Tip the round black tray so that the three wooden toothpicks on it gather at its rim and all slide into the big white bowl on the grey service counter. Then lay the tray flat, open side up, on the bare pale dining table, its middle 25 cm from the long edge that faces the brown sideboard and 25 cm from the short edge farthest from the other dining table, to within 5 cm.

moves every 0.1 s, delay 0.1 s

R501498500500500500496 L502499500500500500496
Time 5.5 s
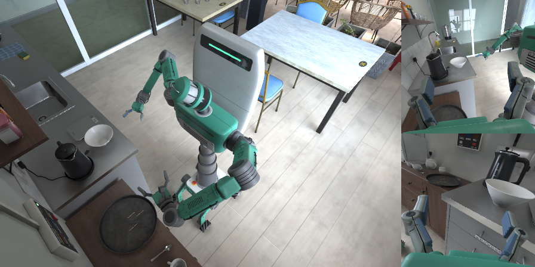C553 R374826534476507403403502524116e438765623 L440754376447507584583488554116e540716362

R502498495500499500500 L502503499498500500500
R503497488499497499484 L501509498495500499484
R503495475499494498500 L500518496491500498500
R504494462499492498484 L500529494486500498469
R505493450498490497500 L498538490481498497500
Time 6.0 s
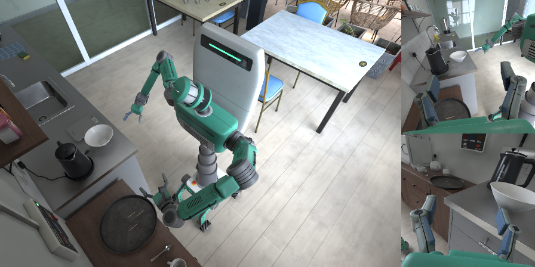C553 R375825526482506402402504518096e434766622 L439760375447517583583492555092e539716362

R506490441498489496482 L496545486478497496484
R505489438499491495500 L494546483477496497500
R505489437500492495482 L492545481477494498482
R504489437502494494500 L490544480477492500500
R504489437503495494487 L487544479478491502487
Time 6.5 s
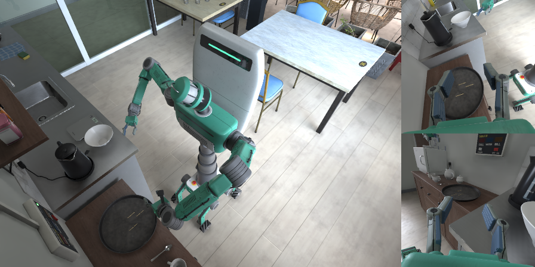C553 R376821493501505400401513500054e410773614 L435785366442550565579513560054e532715365

R505489436505496494500 L486547479480490503500
R505491436507497495497 L483549481482489505497
R507494437509498494500 L483553485484489507500
R508499438511498494500 L483555488487488508500
R506506440513499493500 L484554487492485507500
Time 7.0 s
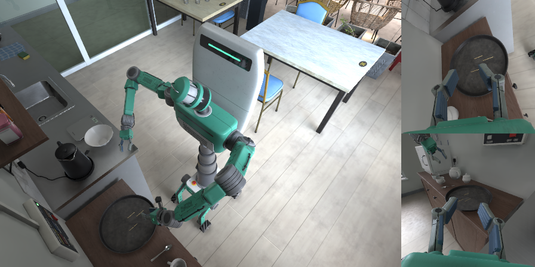C553 R378817458509516402403525495041e384776592 L425813357428561533564541564040e528724360

R503513444514501491500 L486551484497481505500
R499520450515503490500 L489545481502476502500
R493526456515506489500 L492538478507471499500
R487528462516509489500e486512451 L495530477512468496500
R483530467516510490500e489507453 L498524479516467494500
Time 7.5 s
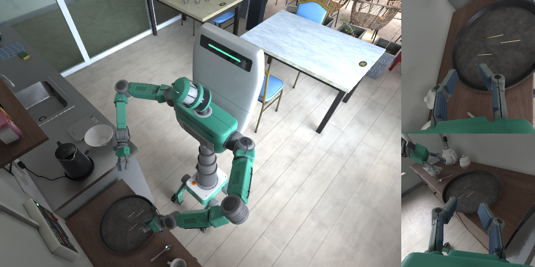C553 R376828429511540409410543508041e368781563 L417839347420560501531541586040e534761343

R481528473516511492500e492505457 L499518485519468494500
R481528477516512493500 L500517491521469494500
R481525479515513494500 L503515495522470495500
R483523481514512495500 L506513497523471496500
R484523482514511496500 L510513498524472497500
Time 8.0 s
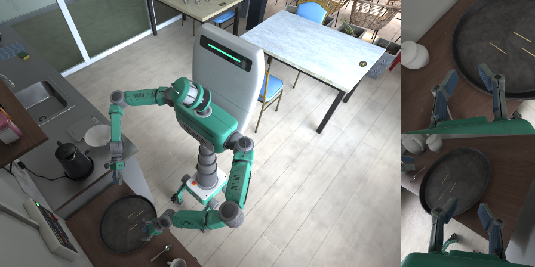C553 R366844415501563423422549539041e363784540 L417850340434573483479504598040e532777343

R485523482513511496500 L513513497526473499500
R488521484512510496500 L514511496525476501500
R492518486510508497500 L514509495523480502500
R495512489507506499500 L512505495518485502500
R497508494504504499500 L509502497512490502500
